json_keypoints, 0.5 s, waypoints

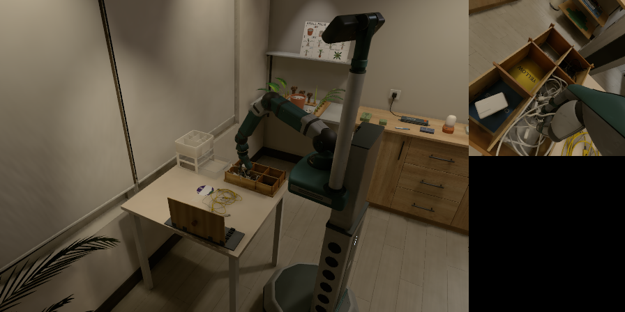R 592 -128 71, 49 6 -87, -87 -2 -49, 4, tips 15 37 123, 24 55 126, 7 56 125. Base. Camera -329 1239 1151, 50 -70 -51, -82 -58 0
{"arm": {"points": [533.2, -134.6, 175.6, 602.2, -127.5, 76.9, 581.4, -128.1, 65.2], "thumb": [15.0, 36.6, 123.4], "index": [23.8, 54.6, 125.9], "middle": [7.1, 56.3, 124.8]}, "base": [0.0, 0.0, 0.000]}

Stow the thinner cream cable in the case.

{"arm": {"points": [544.5, -134.1, 210.0, 623.4, -126.1, 117.0, 582.7, -127.6, 94.0], "thumb": [15.1, 26.2, 124.0], "index": [24.3, 67.5, 125.7], "middle": [6.1, 68.0, 125.3]}, "base": [0.1, 0.0, 0.000]}
